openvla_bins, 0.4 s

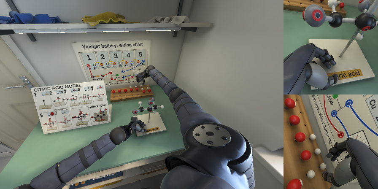R -7 -113 910, 8 57 82, -77 -49 41, 33, tips 15 23 124, 23 71 125, 7 70 125, -10 40 66, -22 39 59. L 15 216 611, 74 46 50, 27 47 -84, 21, tips 15 -29 124, 24 -65 125, 6 -65 125, -10 -40 66, -21 -39 60. Base. Head -42 38. Camera 583, 0 -79 -62

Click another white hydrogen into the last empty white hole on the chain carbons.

126 124 147 165 141 91 87 128 128 128 128 128 128 128 128 128 128 128 128 128 128 128 128 128 128 128 128 128 80 128 128 128 128 128 128 128 128 128 128 128 128 128 128 128 128 128 128 128 128
